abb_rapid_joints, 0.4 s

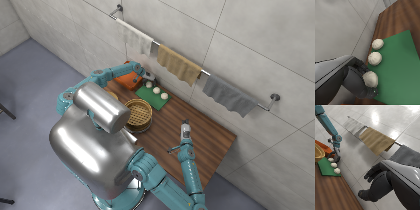R joints -16 73 -5 137 8 -20 55, 417 -232 212, 51 29 -81, 70 41 58, 36, tips 15 22 124, 21 72 126, 4 72 126. L joints 66 21 -70 38 94 -45 -47, 629 191 27, 0 0 -100, -67 74 0, 47, tips 15 -14 124, 21 -76 126, 4 -77 125. Torso joints 365. Base. Camera -128 -382 1372, 42 27 -87, 62 -79 6
T_ROB_R: MoveAbsJ [-15.7,72.8,-5.4,137.5,7.6,-20.1,55.1], vmax, fine, tool0;
T_ROB_R: g_MoveTo 35.6;
T_ROB_R: Set_thumb [14.7,21.6,124.4];
T_ROB_R: Set_index [21.1,72.1,125.5];
T_ROB_R: Set_middle [4.1,72.4,125.8];
T_ROB_L: MoveAbsJ [65.6,21.3,-70.2,38.3,93.7,-44.9,-46.9], vmax, fine, tool0;
T_ROB_L: g_MoveTo 47.4;
T_ROB_L: Set_thumb [15.0,-14.3,124.3];
T_ROB_L: Set_index [21.0,-76.4,125.5];
T_ROB_L: Set_middle [4.1,-76.9,125.3];
Set_torso [365.0];
Set_base [0.0,0.0,0.0];

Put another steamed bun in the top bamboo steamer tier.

T_ROB_R: MoveAbsJ [-15.8,72.8,-5.3,137.5,7.6,-20.1,55.1], vmax, fine, tool0;
T_ROB_R: g_MoveTo 35.9;
T_ROB_R: Set_thumb [14.9,22.1,124.4];
T_ROB_R: Set_index [21.1,72.2,125.5];
T_ROB_L: MoveAbsJ [66.1,22.7,-70.7,41.1,92.8,-45.3,-44.4], vmax, fine, tool0;
T_ROB_L: g_MoveTo 31.6;
T_ROB_L: Set_thumb [16.0,-18.5,124.1];
T_ROB_L: Set_index [20.9,-73.1,125.3];
T_ROB_L: Set_middle [4.1,-74.9,125.1];
Set_base [0.2,-0.2,0.0];
